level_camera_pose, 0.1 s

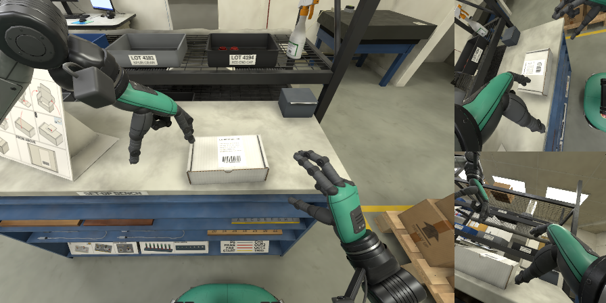R 150 323 211, -52 31 79, -1 -94 35, 96, tips 15 -12 123, 23 106 124, 7 106 126, -10 40 66, -21 39 60. L -127 256 248, -11 99 -10, -74 -15 -66, 96, tips 15 12 123, 24 -106 124, 6 -106 125, -10 -40 66, -21 -40 59. Base. Head 0 42. Camera 643, 0 74 67, 100 0 0
R538581303448531579499406535096t500500500i500500500m500500500r500500500l500500500 L468564312489599490426485434096t500500500i500500500m500500500r500500500l500500500 B500500500 E500500

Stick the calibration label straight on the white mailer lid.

done
